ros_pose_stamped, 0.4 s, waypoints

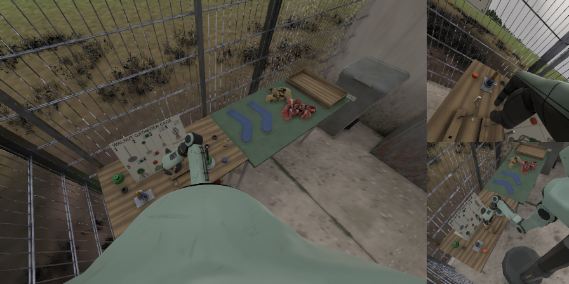R 473 184 149, -5 13 -99, -25 96 13, 3, tips 19 40 148, 21 73 150, 8 52 90, -14 49 80. Base. Camera 100 -7 979, 55 -6 -83, -10 -99 0
pose: {position: {x: 0.4727, y: 0.1840, z: 0.1487}, orientation: {x: 0.126, y: -0.990, z: -0.065, w: 0.016}}
gripper: {position: 0.0035}
thumb: {thumb_x: 0.0192, thumb_y: 0.0402, thumb_z: 0.1483}
index: {index_x: 0.0210, index_y: 0.0732, index_z: 0.1505}
middle: {middle_x: 0.0082, middle_y: 0.0524, middle_z: 0.0897}
ring: {ring_x: -0.0137, ring_y: 0.0486, ring_z: 0.0795}
base: {forward: 0.0000, left: 0.0000, turn_left: 0.000}

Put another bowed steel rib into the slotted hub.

pose: {position: {x: 0.4475, y: 0.1726, z: 0.0955}, orientation: {x: 0.126, y: -0.990, z: -0.066, w: 0.015}}
gripper: {position: 0.0036}
thumb: {thumb_x: 0.0193, thumb_y: 0.0405, thumb_z: 0.1484}
index: {index_x: 0.0208, index_y: 0.0731, index_z: 0.1504}
middle: {middle_x: 0.0082, middle_y: 0.0525, middle_z: 0.0891}
ring: {ring_x: -0.0137, ring_y: 0.0486, ring_z: 0.0793}
